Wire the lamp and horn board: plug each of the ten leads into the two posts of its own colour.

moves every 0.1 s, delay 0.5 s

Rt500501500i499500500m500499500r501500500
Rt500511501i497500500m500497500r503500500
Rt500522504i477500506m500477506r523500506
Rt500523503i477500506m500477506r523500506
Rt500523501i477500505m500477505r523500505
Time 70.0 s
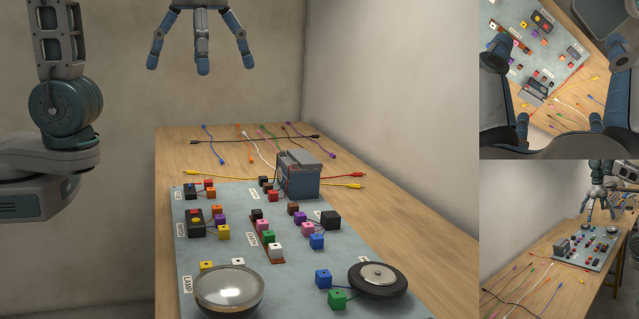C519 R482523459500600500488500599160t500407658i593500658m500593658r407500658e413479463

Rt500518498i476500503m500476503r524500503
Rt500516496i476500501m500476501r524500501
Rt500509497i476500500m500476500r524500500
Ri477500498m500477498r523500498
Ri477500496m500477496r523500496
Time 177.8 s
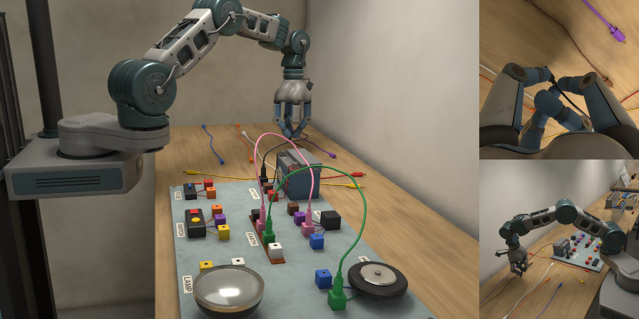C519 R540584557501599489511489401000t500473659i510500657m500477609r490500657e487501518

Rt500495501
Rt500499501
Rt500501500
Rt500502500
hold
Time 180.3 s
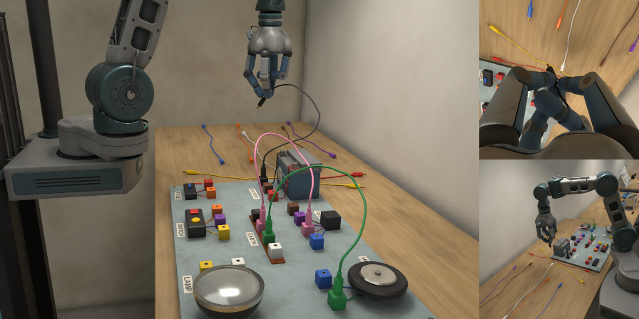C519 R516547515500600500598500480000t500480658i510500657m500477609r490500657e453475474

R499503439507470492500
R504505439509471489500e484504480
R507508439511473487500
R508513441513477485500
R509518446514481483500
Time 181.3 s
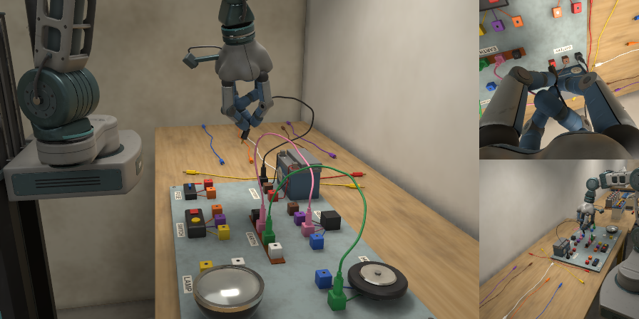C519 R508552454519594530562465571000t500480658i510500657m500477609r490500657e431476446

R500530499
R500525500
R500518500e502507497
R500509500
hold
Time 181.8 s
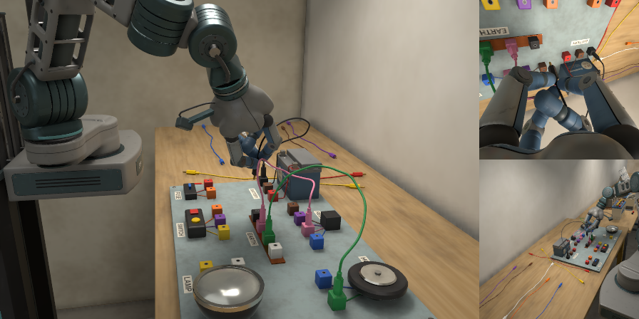C519 R510566440531582549544442569000t500480658i510500657m500477609r490500657e436484432

hold
hold
hold
R500500500498501499500
R499501501497502497500
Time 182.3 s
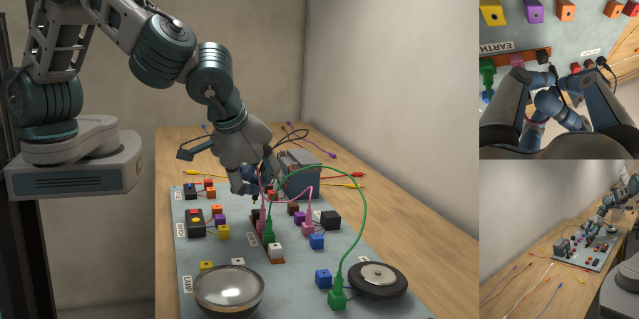C519 R510576440531582549544443569000t500480658i510500657m500477609r490500657e438486431

R499501501495502494500
R498501501493503493500
R498501501493503494500
R499500500495502495500
R500500499
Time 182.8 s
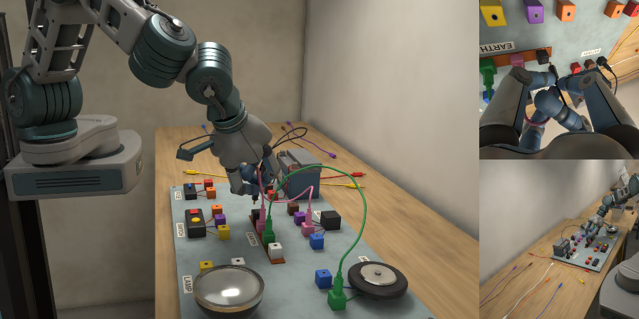C519 R510576440532582547544443570000t500480658i510500657m500477609r490500657e436485432

hold
R500500501
hold
hold
hold
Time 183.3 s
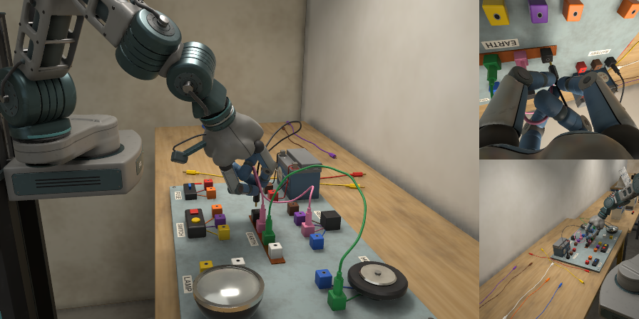C519 R509577440542583537541446573000t500480658i510500657m500477609r490500657e430482437

hold
hold
hold
hold
hold
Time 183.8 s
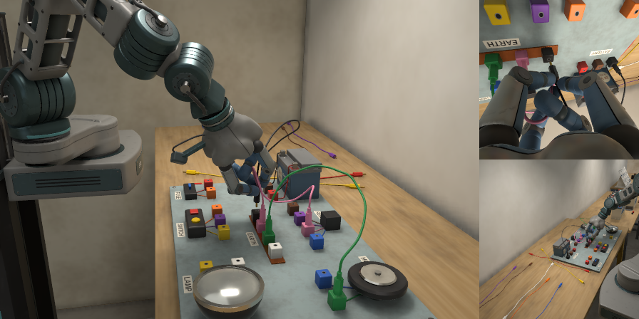C519 R509577440542583537541446573000t500480658i510500657m500477609r490500657e430482437

hold
hold
hold
hold
hold
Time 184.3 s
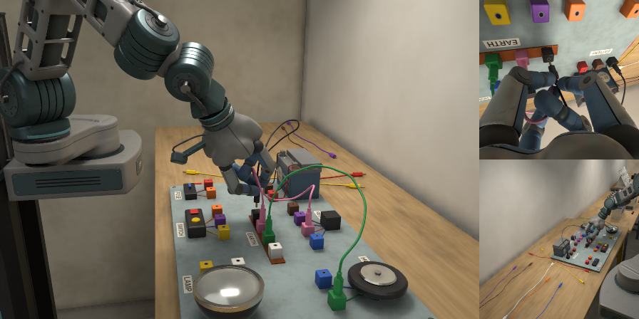C519 R509577440542583537541446573000t500480658i510500657m500477609r490500657e430482437

hold
R501502501
R502504501
R502506501
R501506501
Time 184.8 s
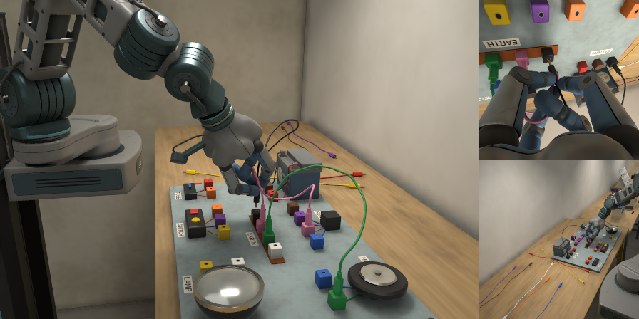C519 R509577440542583537541446573000t500480658i510500657m500477609r490500657e430482437

R500505500
R500504500
hold
Rt500501499i497500499
R500501500i495500498
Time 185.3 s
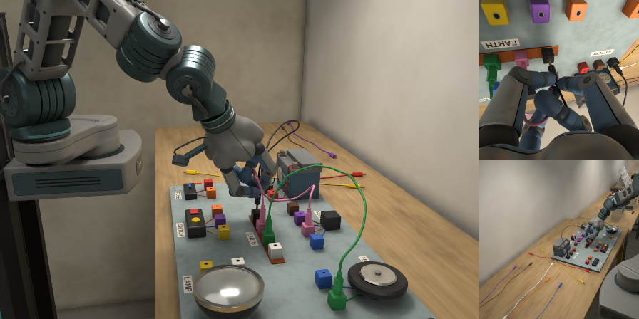C519 R510578440542583537541446573000t500480658i510500657m500477609r490500657e431483436

Ri493500497
Ri491500497
Rt500500501i490500496
R498501500501500498500
R497502500501501496500t500499501i491500494
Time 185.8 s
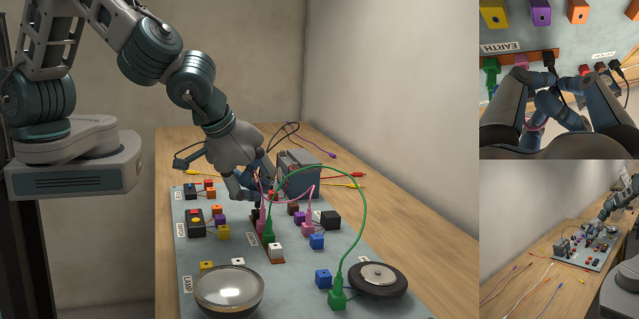C519 R510580440542583537541446573000t500480657i509500657m500477609r490500657e432483436

R497506500501501496500t500499501
R498509500501500498500t500498501i494500495
R500512500i496500495
R500514500i497500496r508500497
R500514501i498500497r511500495
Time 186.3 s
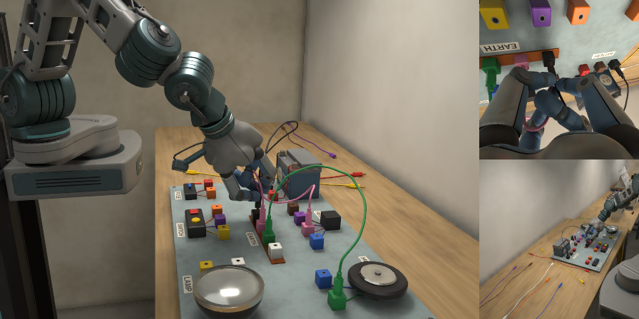C519 R510580440544582537540445573000t500481658i507500657m500477609r489500657e431483436

R499515500
R500513500
Rt500503498i499500502r506500497
Rt500505497i494500500r510500495
Rt500507496i491500499r513500493
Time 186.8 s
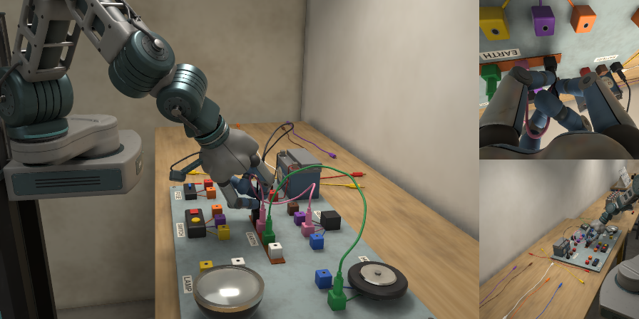C519 R509584440547580538538443573000t500478659i507500653m500477609r488500658e432485434

Rt500508496i491500499r517500491
Rt500509496i491500499r519500489
Rt500495498i505500501r501500497
Rt500482499i509500501r491500500
Rt500485497r491500499
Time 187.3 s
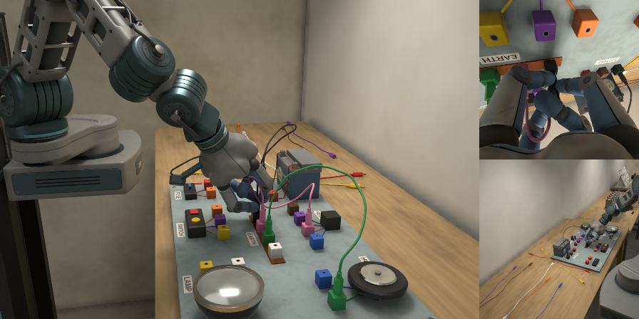C519 R509585440547580538538443572000t500480657i505500655m500477609r487500659e432485434

Rt500479500i509500500r491500499
Rt500480502i509500500r493500500
Rt500486503i509500500r499500501
Ri507500502r501500501
Rr503500500
hold
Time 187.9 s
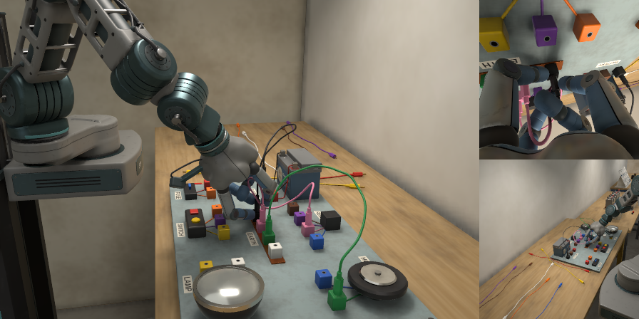C519 R509587440546580538539443572000t500463654i513500656m500477609r478500658e433486433

hold
R497495498
R493489495
R488480490
R484472486
R479463482
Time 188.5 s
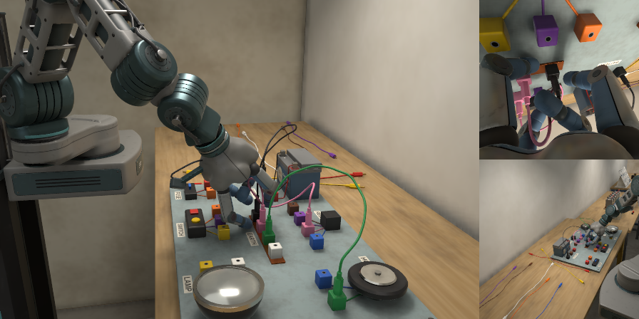C519 R509587440546580538539443572009t500449657i522500657m500477609r478500658e433486433

R478455483499499501500
R487449495494497506500
R501447511488495511500
R514452528485493513500
R522458538485491513500
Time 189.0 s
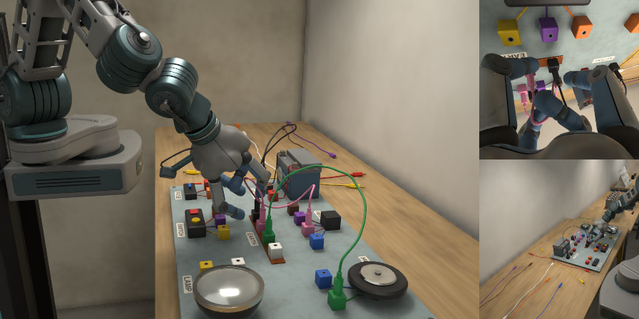C519 R503577435546580538539443572009t500449657i522500657m500477609r478500658e423481435

R527469546487491511500
R530479551490491509500
R530489554493491506500
R530496554495491504500e534504511
R530499554496491503500e536506512
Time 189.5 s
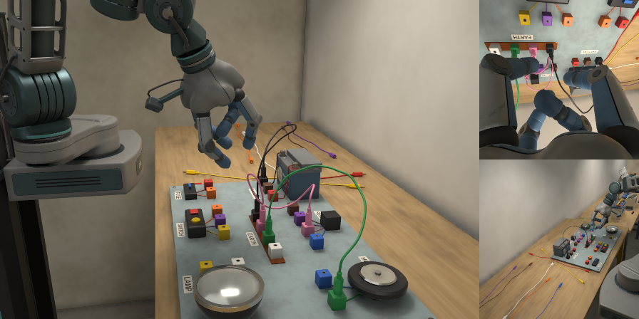C519 R501551439531591526540463584009t500449657i522500657m500477609r478500658e420474448

R530500554496492502500
R530500555497492502500
R530500554497491502500
R530500553497491502500
R530502553497492502500
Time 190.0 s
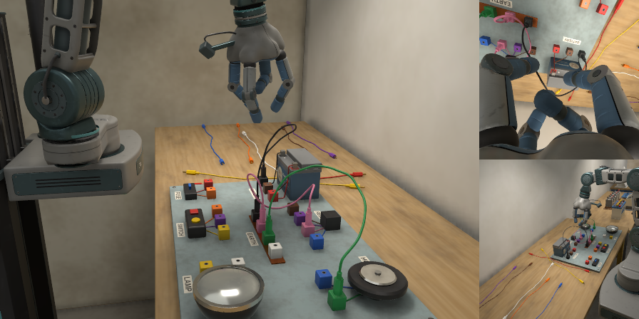C519 R516543466516598515529481594009t500449657i522500657m500477609r478500658e438475455

R529506553498492502500
R528511552498491502500
R527519549498491502500
R526528546499492502500
R523537540500493501500e533526527
